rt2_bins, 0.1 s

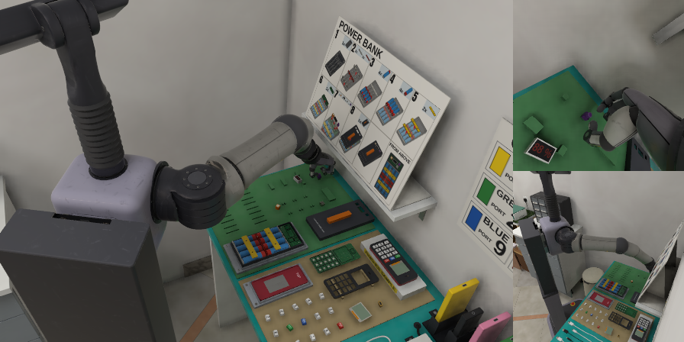R 590 -402 24, 0 0 -100, 54 -84 0, 10, tips 14 23 90, 15 56 92, 5 36 62, -8 33 56. Base. Camera -538 -363 1052, 73 11 -67, 15 -99 0

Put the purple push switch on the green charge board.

0 128 128 128 128 128 128 222 128 128 128 128 128 128 128 128 128 128 128 128 128 128 128
